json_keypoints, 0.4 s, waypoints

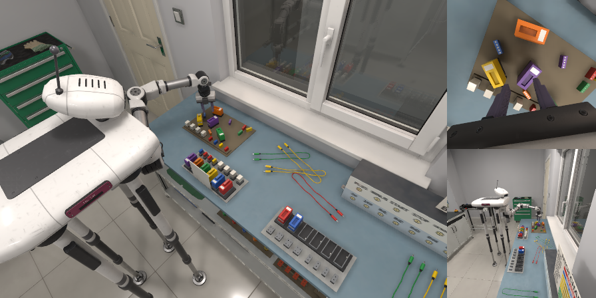R 763 196 130, 1 -1 -100, 67 -75 1, 44. Base. Camera 6 -773 1127, 43 51 -75, 67 -73 -10
{"arm": {"points": [762.2, 196.4, 249.6, 741.8, 219.6, 129.2, 784.6, 171.5, 129.9]}, "base": [0.0, 0.0, 0.000]}

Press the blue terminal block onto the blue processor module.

{"arm": {"points": [788.3, 273.6, 227.5, 766.3, 296.6, 107.4, 812.9, 252.1, 107.6]}, "base": [-0.1, 0.0, 0.000]}
